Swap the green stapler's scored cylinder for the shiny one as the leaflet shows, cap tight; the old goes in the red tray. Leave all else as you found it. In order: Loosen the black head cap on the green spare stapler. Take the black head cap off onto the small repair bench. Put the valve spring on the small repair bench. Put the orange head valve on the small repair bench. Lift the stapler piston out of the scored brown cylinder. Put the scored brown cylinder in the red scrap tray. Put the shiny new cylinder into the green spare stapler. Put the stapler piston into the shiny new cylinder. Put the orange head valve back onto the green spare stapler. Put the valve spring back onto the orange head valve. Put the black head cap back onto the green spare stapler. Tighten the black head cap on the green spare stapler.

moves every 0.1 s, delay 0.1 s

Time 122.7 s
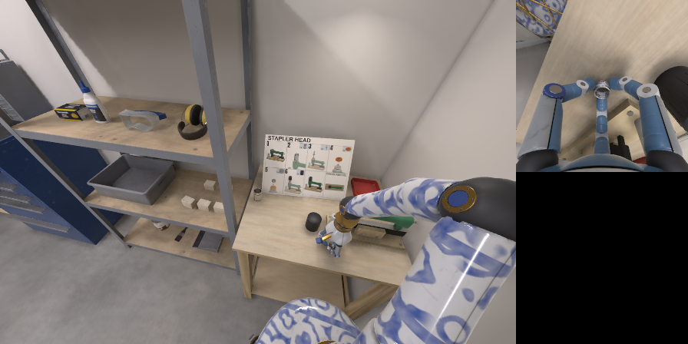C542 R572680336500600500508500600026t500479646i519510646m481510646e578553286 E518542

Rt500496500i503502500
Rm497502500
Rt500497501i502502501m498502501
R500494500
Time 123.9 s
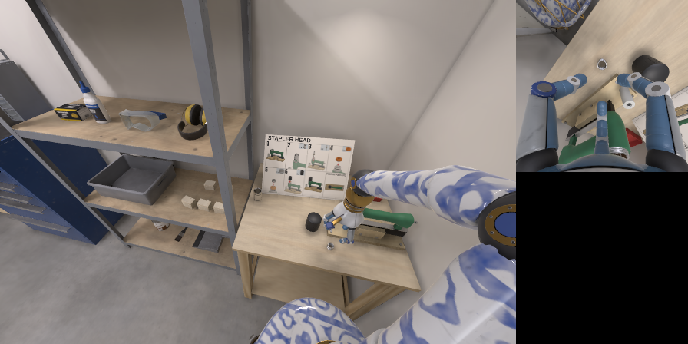C542 R573649336501600500494500600051t500466647i529517647m471517647e571542270 E518542

R507451507499489500500
R514454514500489500500
R521460520500489500500e514505504
R527469526499491500500
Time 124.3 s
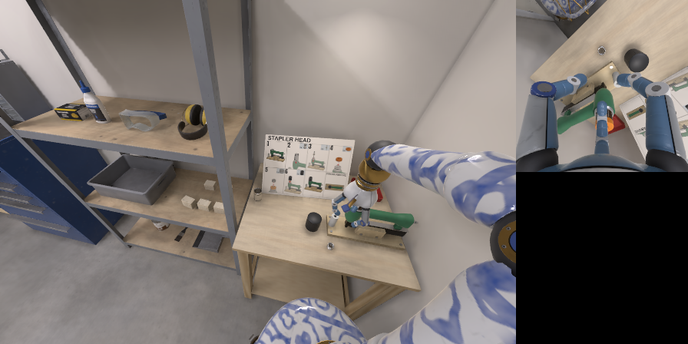C542 R578627342501600501476500597052t500466647i529517647m471517647e568539265 E518542

R533479531499493500500
R532489531500494500500
R529498527500497500500
R521506520
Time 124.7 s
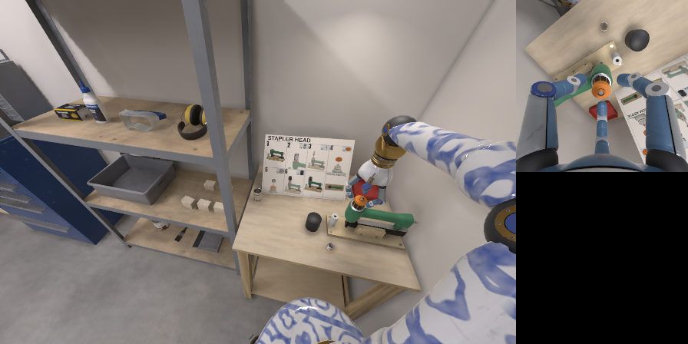C542 R589621353500600500468500595052t500466647i529517647m471517647e577545272 E518542

R511513512
R505513505
hold
hold
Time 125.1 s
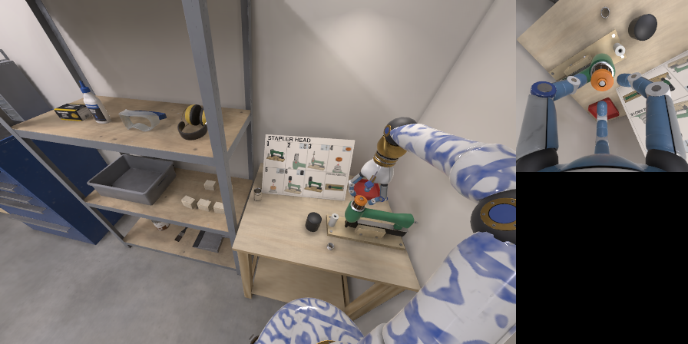C542 R594625357500600500468500595052t500466647i529517647m471517647e582550278 E518542

hold
R500507499
R500514500
R500516500
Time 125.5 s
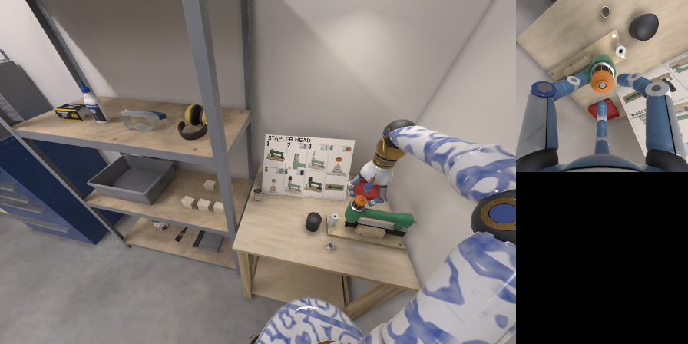C542 R594628357500600500468500595052t500466647i529517647m471517647e582550279 E518542

R500514500
R500508500
hold
hold
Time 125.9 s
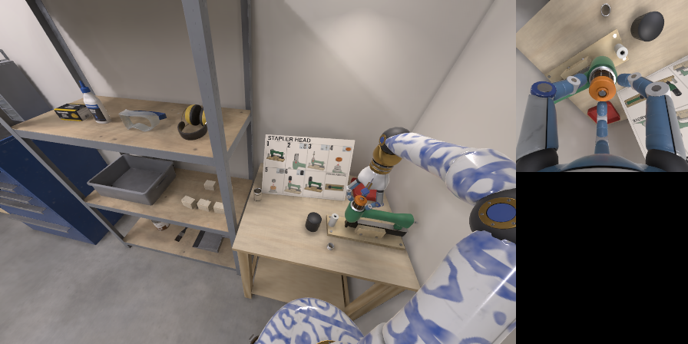C542 R594632357500600500468500595052t500466647i529517647m471517647e583551279 E518542

Rt500503500i498499500m502498500
Rt500508500i493496500m507496500
Rt500501500i498499500m502499500
Rt500505499i493496498m507496498
Rt500504500i497498500m503498500
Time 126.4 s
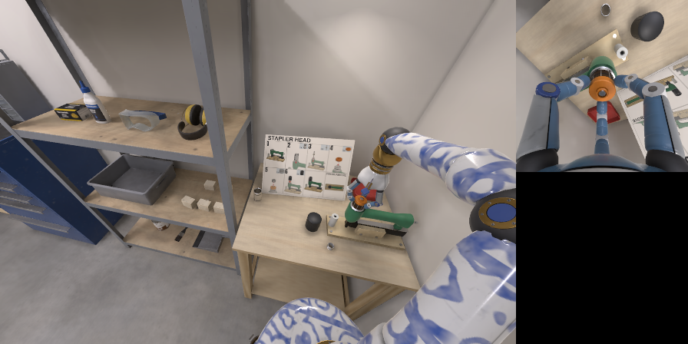C542 R594632357500600500468500595042t500470647i525515646m475515646e583551279 E518542

Ri496498500m504498500
Rt500499500i500500501m500500501
Rt500504498i494496497m506497497
Rt500509496i488493494m512493494
Rt500512496i485491493m515491493
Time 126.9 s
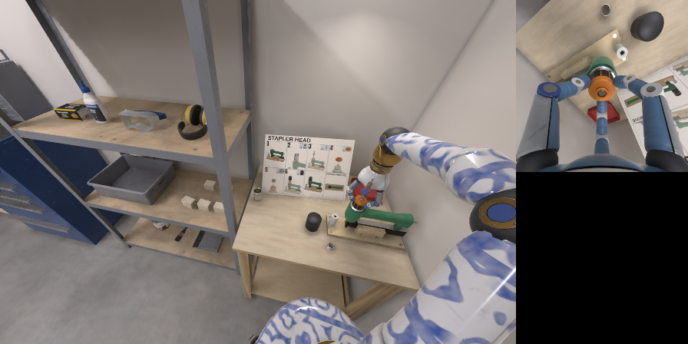C542 R594632357500600500468500595037t500473646i523513646m477513646e583551279 E518542

R500499499t500511496i486492494m514492494
R500492500
R500483500
R500477499500503500500
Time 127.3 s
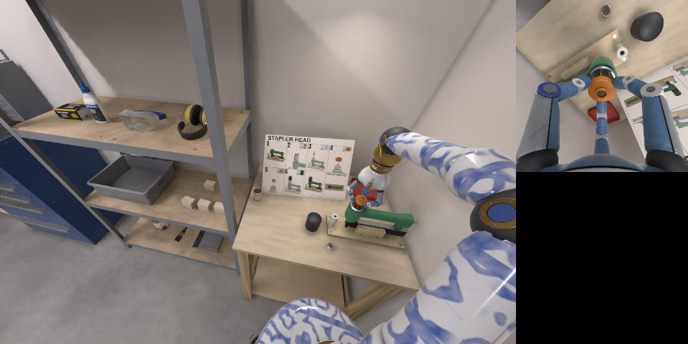C542 R593630357500600500468500595035t500474646i522513646m478512646e582550278 E518542

R500477496500507500500i487492494m514493494
R499484488500510500500
R499493478500512500500
R498503466500513500500
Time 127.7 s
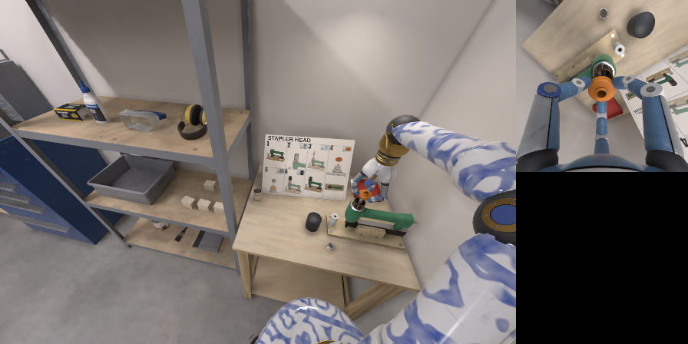C542 R593622353500600500479500598035t500474646i522513646m478512646e578546273 E518542

R498511458500513500500
R498522456500514501500
R498531461499515501500
R499541471499515501500e498498491
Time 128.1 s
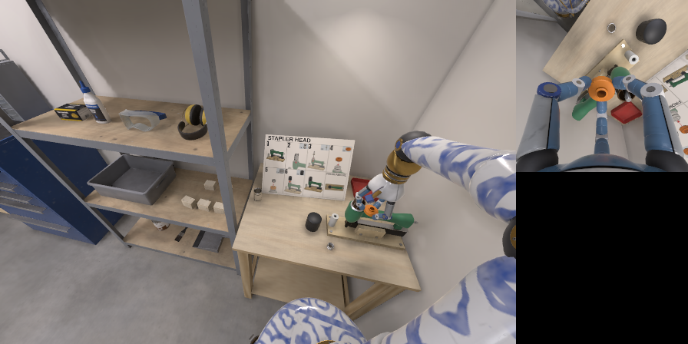C542 R593629337500600501500499600035t500474646i522513646m478512646e570539262 E518542

R499547481499514500500e509503500
R500551489500513500500
R499551496500512500500
R499552499500510500500
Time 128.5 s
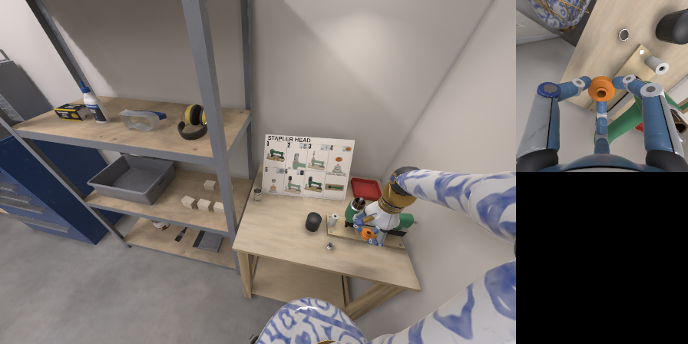C542 R593649329500600500520500598035t500474646i522513646m478512646e576542266 E518542

R499552500500508500500
R500547500500505500500
R500540500
R500529500
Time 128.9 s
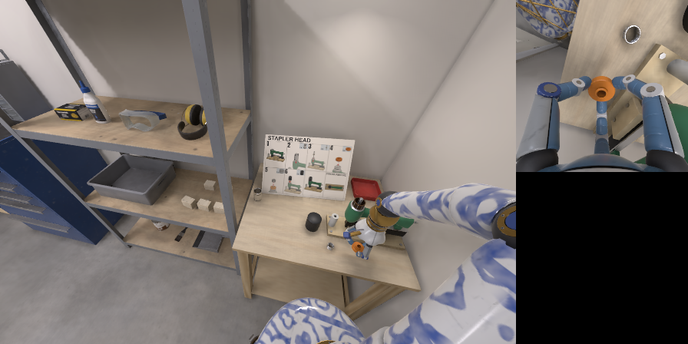C542 R592671329499600499530501595035t500474646i522513646m478512646e583550276 E518542

R500519501
R500513501
R500509500
R500505500
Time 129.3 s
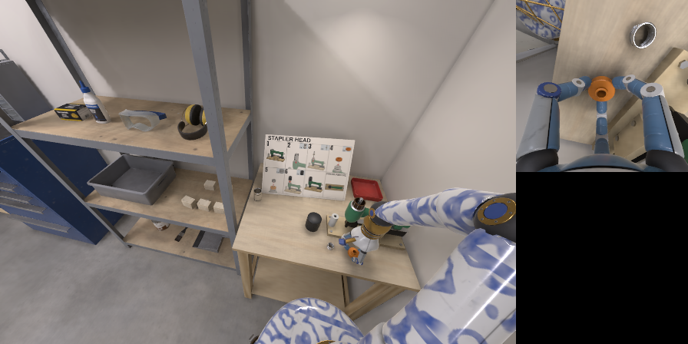C542 R592679329500600499530501595035t500474646i522513646m478512646e585553280 E518542

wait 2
Rt500505499i494496498m507497498
Rt500501500i499500500m500500501
Rt500499500i501500500m499500500
Rt500498500i501501500m499501500
Rt500498500i502501500m498501500
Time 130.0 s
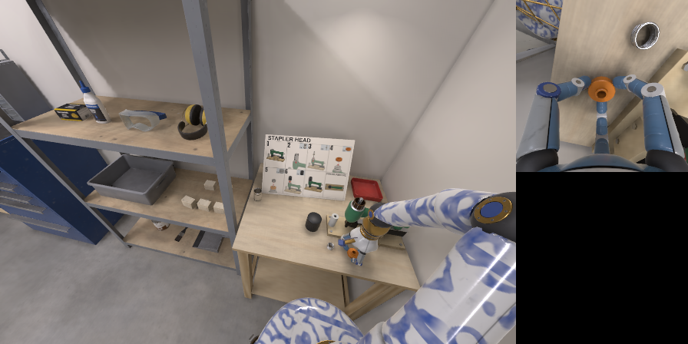C542 R592679329500600500530500595038t500472646i523514646m476513646e585553280 E518542

Rt500497500i502501500
Rt500494500i505503500m495503500
Rt500493501i506503501m494504501
Rt500493501i507503501m493505501
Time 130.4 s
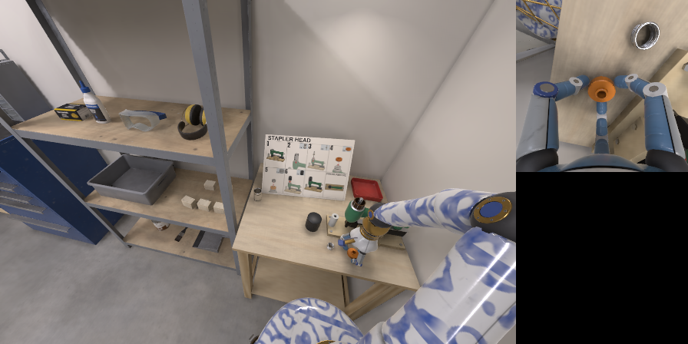C542 R592680329500600500530500595046t500468646i527516646m474515646e585553280 E518542

Ri506503501m494504501
R500494500t500496500m495504501
R500482500t500497500i504502501m496503501
R500466500500497500500t500506500i495497500m505497500e492485479
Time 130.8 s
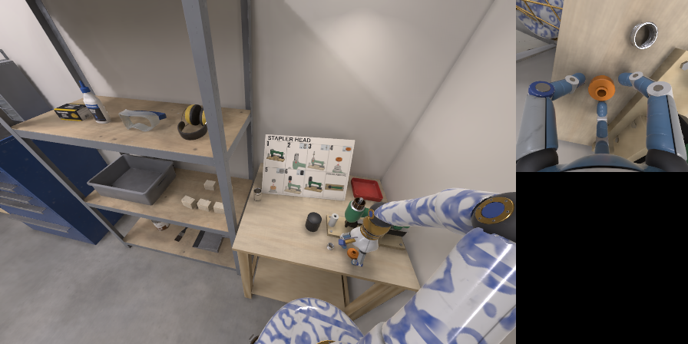C542 R592676329500600500530500595058t500463647i532518647m468519647e584551278 E518542

R500454500500492500500t500511500i490494500m510494500
R501447500500487500500t500512500i489494500m511493500
R501444500500484500500t500512500i489494500m511494500
R500443500500481500500t500503499i495498498m504497498
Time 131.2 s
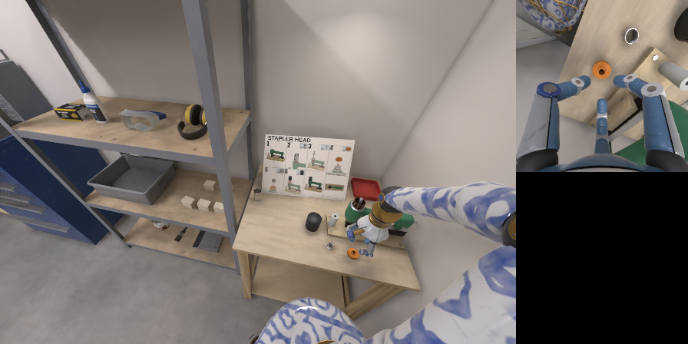C542 R592655329501600500514499599034t500475647i522513647m478513647e577543266 E518542

R500443502499479500500t500508497i490494495m510494495
R501445509499479501500t500501500i499500500m501499500
R501447519499480501500t500505499i495497499m505497499
R502455531499482500500t500506498i492496497m508496497
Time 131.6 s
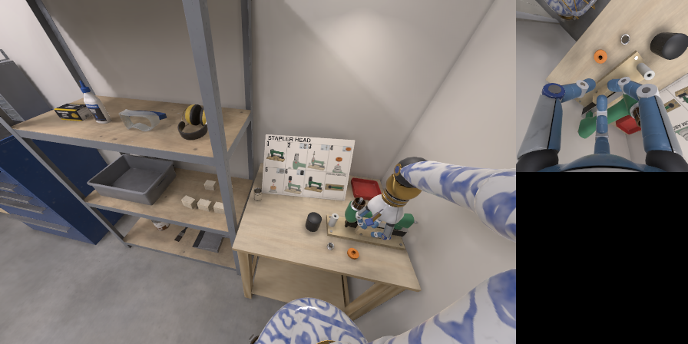C542 R593631333500600500484500599023t500480646i516510645m483509645e570539261 E518542

R502466543499485500500t500499501i502501501m499501501e524515522
R502480548500489501500t500502500i498499500m502499500e529521531
R503492546t500496502i506503503m494503503e524522535
R501502536t500498501e515519530
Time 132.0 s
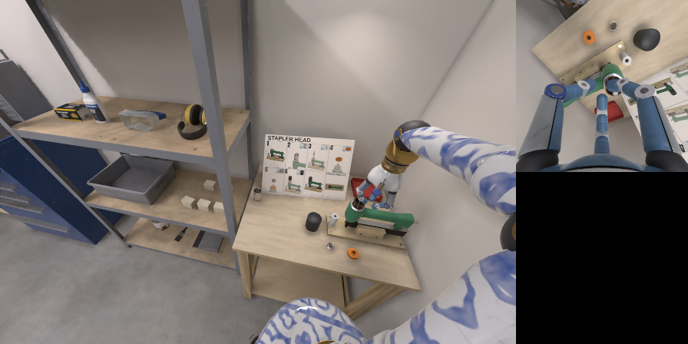C542 R593621351500600500468500595017t500482645i514508645m486508645e580546272 E518542

R501511521e509513519
R500513509
R500507503
hold
